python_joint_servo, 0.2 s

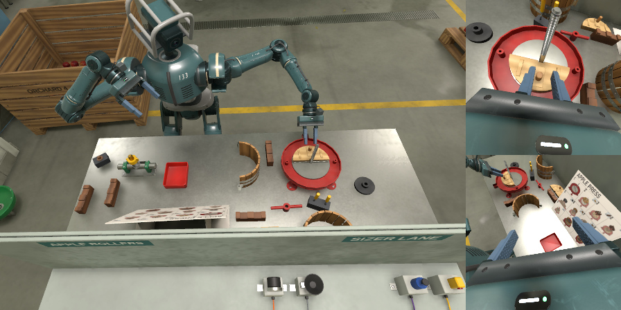R joints 99 32 -42 114 -81 89 14, 369 -30 445, 36 67 -65, 93 -33 17, 110. L joints 83 120 -95 99 122 -33 140, 344 633 137, 78 0 -63, 0 -100 0, 32. Torso joints 338. Base. Camera 1047 310 1116, -55 -3 -84, 1 100 -5
right.servo_j([1.730, 0.566, -0.734, 1.985, -1.414, 1.557, 0.240])
right.gripper.move(0.110)
left.servo_j([1.453, 2.087, -1.664, 1.726, 2.134, -0.574, 2.449])
left.gripper.move(0.032)
torso.move(0.338)
base.move(0.000, 0.000, 0.000)

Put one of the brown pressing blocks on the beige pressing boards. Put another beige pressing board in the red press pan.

left.servo_j([1.437, 2.088, -1.609, 1.784, 2.124, -0.579, 2.479])
left.gripper.move(0.036)
